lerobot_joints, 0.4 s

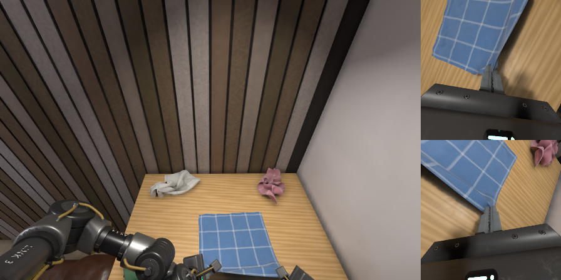R joints -31 6 -8 125 6 -54 -50, 345 -240 880, 65 4 -76, 62 -60 50, 2. L joints 55 18 -113 115 -28 -64 66, 350 9 879, 39 -36 -85, -92 -19 -34, 2. Torso joints 902. Base. Head 0 38. Camera 137 0 1610, 79 0 -62, 0 -100 0
{"right_j1.pos": -30.9, "right_j2.pos": 5.9, "right_j3.pos": -8.4, "right_j4.pos": 125.4, "right_j5.pos": 6.5, "right_j6.pos": -53.6, "right_j7.pos": -49.8, "right_grip.pos": 1, "left_j1.pos": 55.0, "left_j2.pos": 18.1, "left_j3.pos": -113.0, "left_j4.pos": 114.9, "left_j5.pos": -27.8, "left_j6.pos": -64.1, "left_j7.pos": 66.4, "left_grip.pos": 2, "t1.pos": 901.6, "forward.pos": 0.0, "left.pos": 0.0, "turn_left.pos": 0.0, "pan.pos": 0.0, "tilt.pos": 38.1}

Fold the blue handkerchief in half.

{"right_j1.pos": -25.2, "right_j2.pos": 8.1, "right_j3.pos": -10.4, "right_j4.pos": 127.6, "right_j5.pos": 6.9, "right_j6.pos": -64.8, "right_j7.pos": -48.0, "right_grip.pos": 0, "left_j1.pos": 57.6, "left_j2.pos": 18.4, "left_j3.pos": -107.2, "left_j4.pos": 115.4, "left_j5.pos": -41.6, "left_j6.pos": -59.1, "left_j7.pos": 75.3, "left_grip.pos": 0, "t1.pos": 901.6, "forward.pos": 0.2, "left.pos": 0.0, "turn_left.pos": 0.0, "pan.pos": 0.0, "tilt.pos": 38.1}
